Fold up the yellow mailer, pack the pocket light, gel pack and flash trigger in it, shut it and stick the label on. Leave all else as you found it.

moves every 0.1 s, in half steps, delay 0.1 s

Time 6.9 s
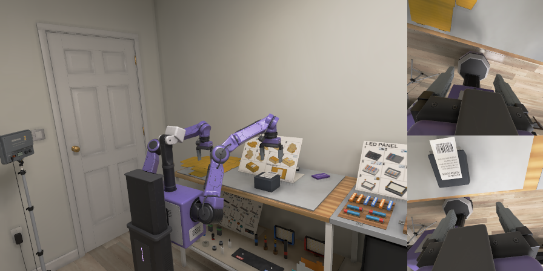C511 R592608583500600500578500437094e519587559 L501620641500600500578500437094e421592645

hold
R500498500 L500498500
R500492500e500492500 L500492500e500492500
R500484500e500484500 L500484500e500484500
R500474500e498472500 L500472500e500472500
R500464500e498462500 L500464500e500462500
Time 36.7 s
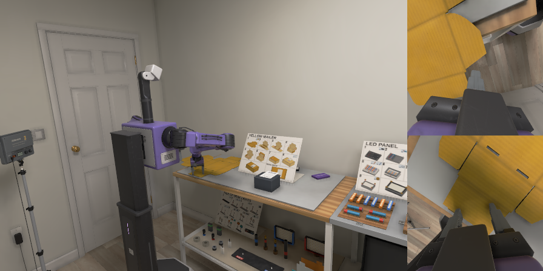C511 R485658690499595531600500503064e534582608 L448651761516598488407510464000e371560738

L498504506490452506500
L498504506490452508500
L498504508488452508500
L500504506488454506500
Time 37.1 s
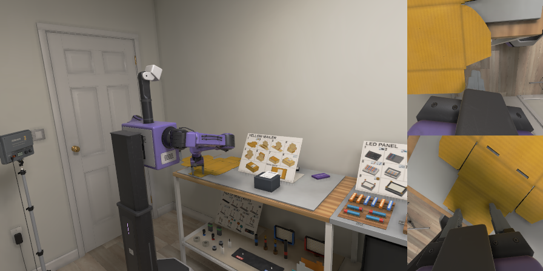C511 R485658690499595531600500503064e534582608 L448652762515598487418506444000e371560738

L500504506492466504500
hold
hold
hold
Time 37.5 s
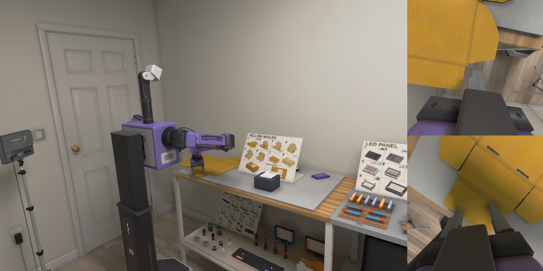C511 R485658690499595531600500503064e534582608 L447652763515598486431500428000e373559738

hold
L506538502490500490500
L512570500483502483500
L516588495483502483500
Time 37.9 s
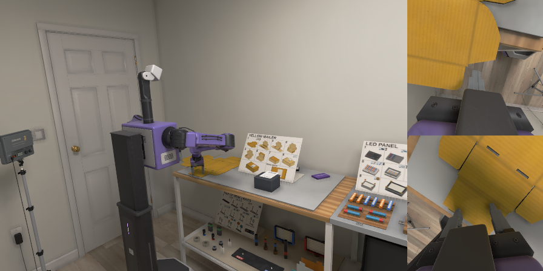C511 R485658690499595531600500503064e534582608 L448656762519597482431500427000e373562738

L518576493
L518542491496500494500
L516508489
L514474491e492492500
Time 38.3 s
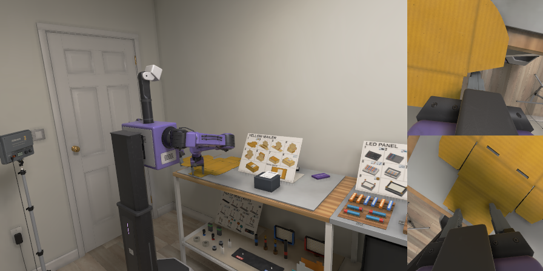C511 R485658690499595531600500503064e534582608 L450665761523595478431500428000e376568739

L512450492
L516420489
L521400483
L527396479498500498500
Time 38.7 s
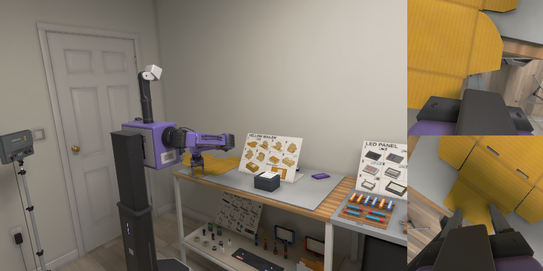C511 R485658690499595531600500503064e534582608 L452656760524595478431500427000e374565738

L529408475496500496500
L531420475
L535424473494502494500e494478496
L545416464490502492500
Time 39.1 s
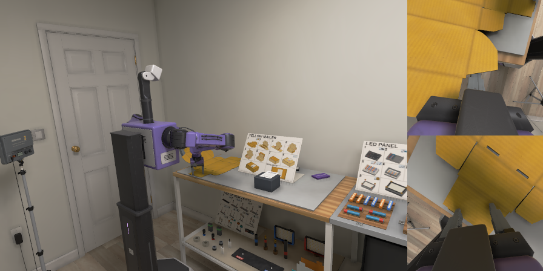C511 R485658690499595531600500503064e534582608 L456641756525594477431501427000e372558738

L558406450485500487500
L573402435485500485500
L585406423485500485500
L593418414483500485500
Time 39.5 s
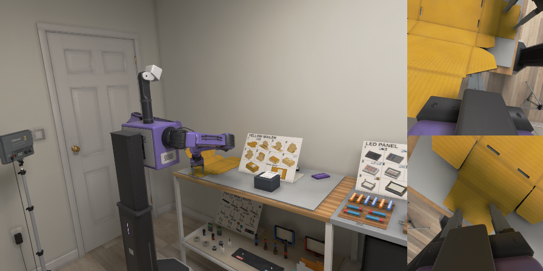C511 R485658690499595531600500503064e534582608 L464627748531591472431501427000e371554737

L595434414483500487500e542482498
L573456435e534494501
L546478460490502494500e522500501
hold
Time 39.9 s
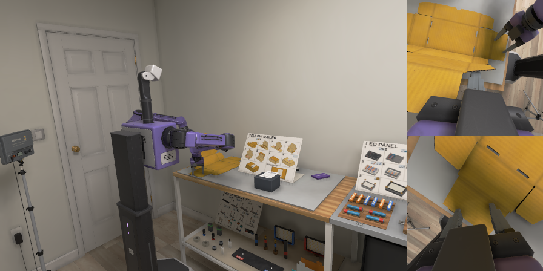C511 R485658690499595531600500503064e534582608 L477616736536587467431501427000e377550736

hold
L506504498496500498500
hold
L504506500
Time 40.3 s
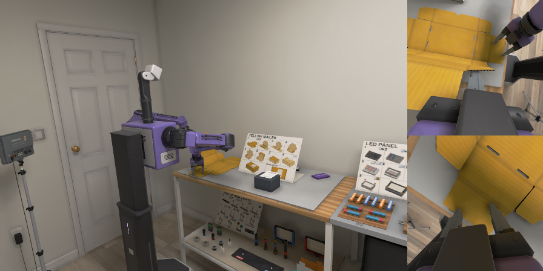C511 R485658690499595531600500503064e534582608 L478615735537586465431501428000e378550737

hold
hold
hold
hold
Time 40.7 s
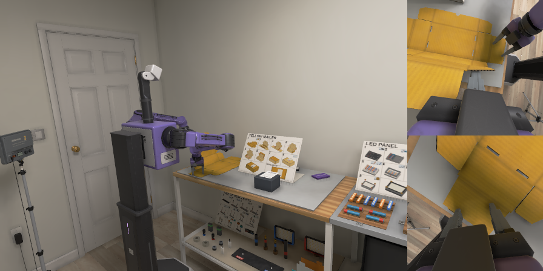C511 R485658690499595531600500503064e534582608 L478615735537586465431501428000e378550737

hold
L506504500
L514500497492500494500
L526496489485500487500
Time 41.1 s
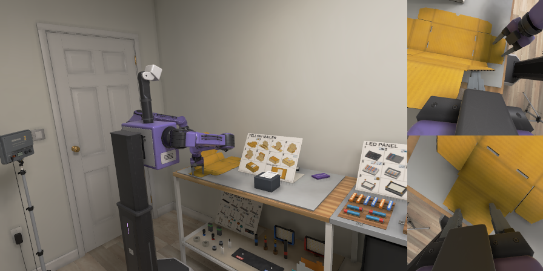C511 R485658690499595531600500503064e534582608 L478615735538586465431501428000e378550737

L547492476483500487500
L566494459488500490500
L584496447496500498500
L594502438504500506500
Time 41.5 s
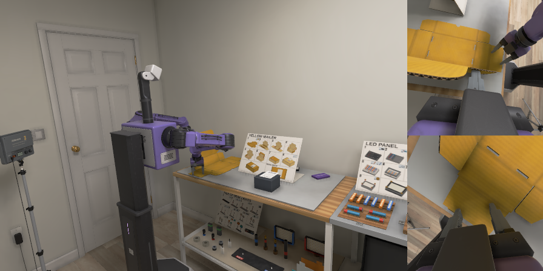C511 R485658690499595531600500503064e534582608 L485614730543581459431500428000e380552737

L600510444513500514500
L600518454517500517500e623484467
L577520471515500513500
L547514486
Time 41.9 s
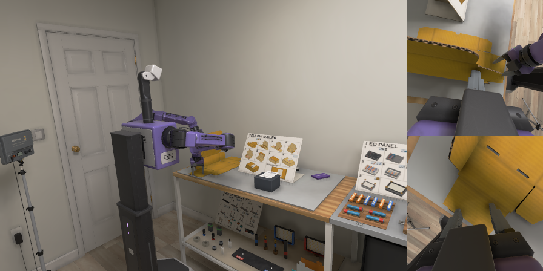C511 R485658690499595531600500503064e534582608 L500615721537586464431499428000e396548734

hold
hold
L502502502
hold
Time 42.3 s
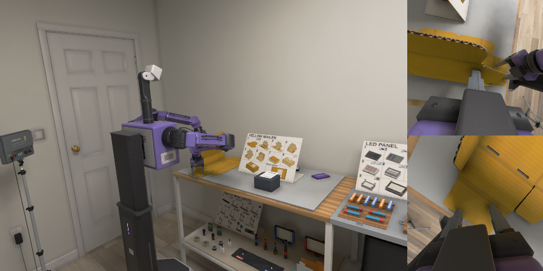C511 R485658690499595531600500503064e534582608 L503616720535588467431500428000e403548731

L491508520496500496500
L470518555487500486500
L448530590479500479500
L434536613473500473500
L432544611471500471500
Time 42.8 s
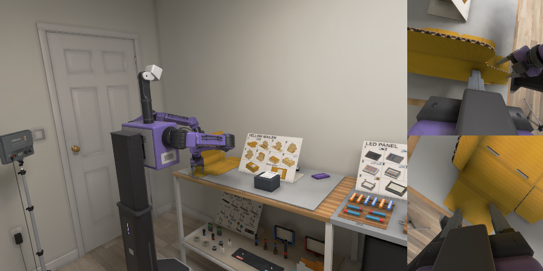C511 R485658690499595532600500503064e534582608 L500618726539584463431500428000e398552734

L438554597471500469500
L441562580471500469500
L443568572471500469500
L449580564475500473500
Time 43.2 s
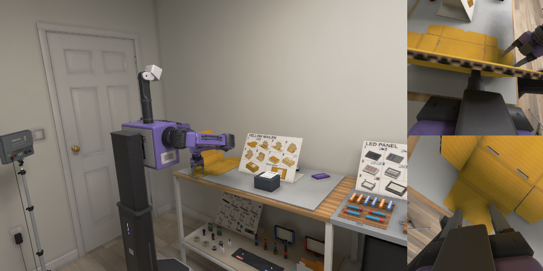C511 R485658690499595531600500503064e534582608 L490625742552569450431500428000e387565738

L456600552481498479500
L473616531
L494622508
L516608489500500502500
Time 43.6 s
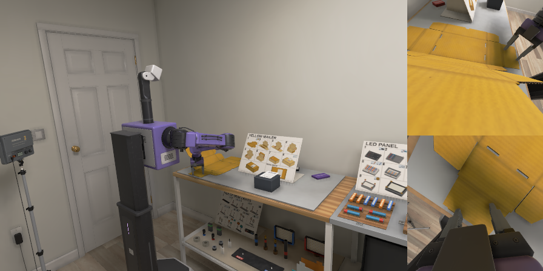C511 R485658690499595531600500503064e534582608 L482639751560556443431500428000e385578737

L529584475504500506500
L539554466506500508500
L541526464508500508500e516504493
L539500466508500508500
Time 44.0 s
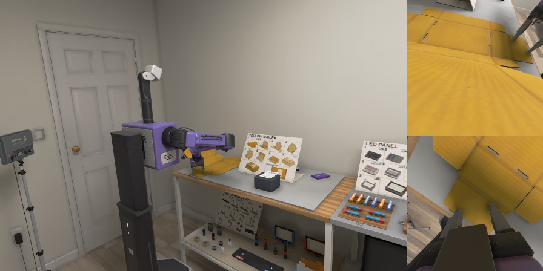C511 R485658690499595531600500503064e534582608 L485654748559557443431500428000e392585735

L535480471510498510500
L531470477513498514500
L525470479517500517500
L521476483519500521500
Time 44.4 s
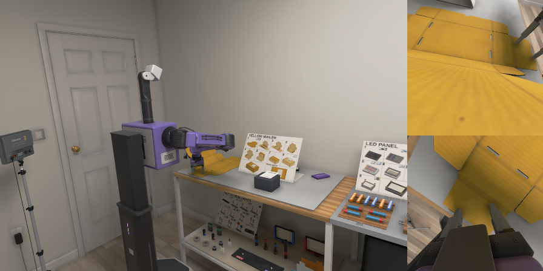C511 R485658690499595531600500503064e534582608 L490652742556563446431500428000e393582735

L519482485519500521500
L518486487519500521500
L516488489519500521500
L519488485523500525500
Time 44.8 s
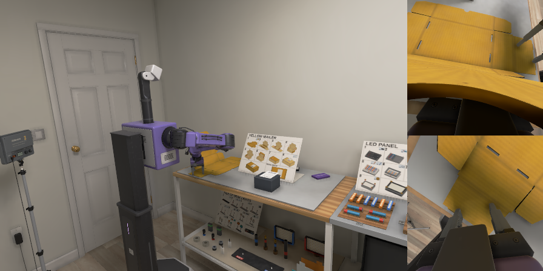C511 R485658690499595531600500503064e534582608 L493649740549574454431500428000e396574736

L527488477527500529500
L535490471529500533500
L539496468531500533500
L539504466529500533500
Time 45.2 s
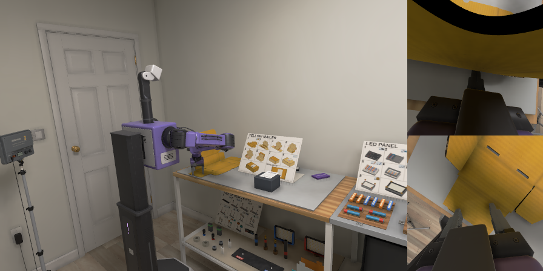C511 R485658690499595531600500503064e534582608 L497647736537586465431500428000e403565734

L539510468527500529500
L537518471523500525500
L533524473521500521500
L527524477517502519500
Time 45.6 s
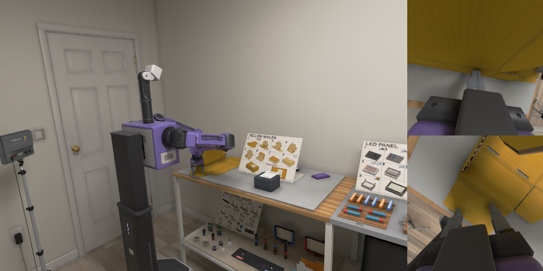C511 R485658690499595531600500503064e534582608 L502647731522595479431500428000e416559728

L521522483515500515500
hold
L508510494504500506500
L506496504496500496500
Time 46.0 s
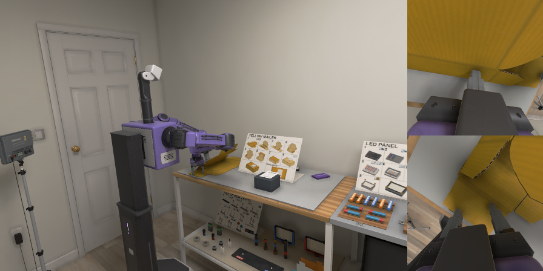C511 R485658690499595531600500503064e534582608 L505650729513598488431501428000e424559722

L505474518485502487500
L497446530475500475500
L484420541469500467500
L468414545465500463500e392498562
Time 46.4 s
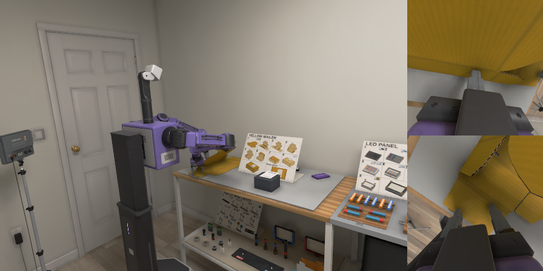C511 R485658690499595531600500503064e534582608 L505645731520596481431500428000e417558726

L460422546465500463500e390508556
L456436546465500465500e396526548
L456444546467500465500
L448452552469500467500
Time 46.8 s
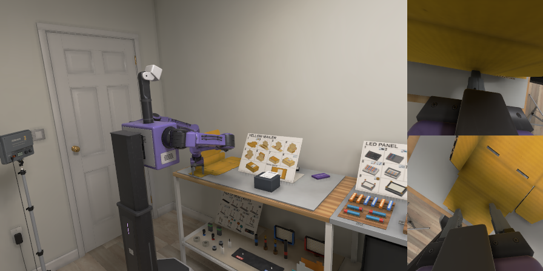C511 R485658690499595531600500503064e534582608 L500634737536587466431500428000e404558733

L436460563471500471500
L425468575475500473500
L419472581475500475500
L431478569481500481500
